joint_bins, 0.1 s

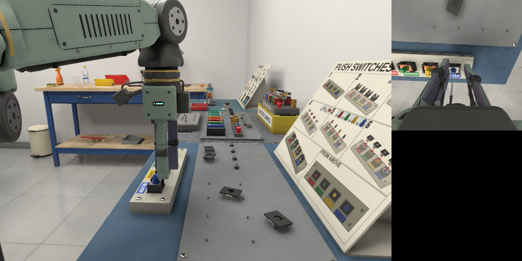R joints 83 103 -69 125 -67 99 -121, 571 -110 68, 0 0 -100, -23 -97 0, 33. Torso joints 591. Base. Camera 541 -551 246, 19 95 -25, 98 -20 0

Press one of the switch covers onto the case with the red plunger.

123 131 119 110 124 125 103 107 127 128 128 128
